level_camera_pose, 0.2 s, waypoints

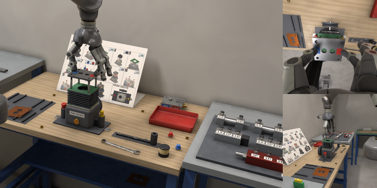R -179 563 1547, -1 100 -1, 94 1 -33, 75, tips 0 -52 176, 30 95 177, 0 47 177, -30 94 176. Base. Camera 1596, 4 39 92, 100 -9 0
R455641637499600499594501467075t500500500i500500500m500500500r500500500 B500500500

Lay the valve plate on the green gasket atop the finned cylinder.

R455642637498600499594501467060t500528494m500462490
